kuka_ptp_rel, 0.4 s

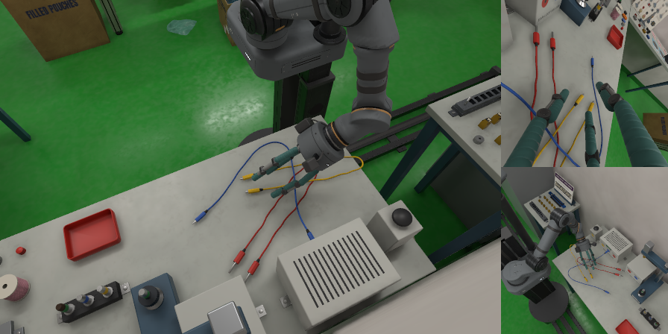R joints -68 -35 50 112 146 -66 88, 252 436 95, 71 -16 -68, 67 -15 73, 65. Torso joints 822. Base. Camera 425 791 815, -18 -49 -86, -92 40 -4

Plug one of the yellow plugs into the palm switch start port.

PTP_REL {A1 1.93, A2 -1.01, A3 5.49, A4 0.80, A5 -3.62, A6 4.22, A7 5.06}
GRIP(25.4)
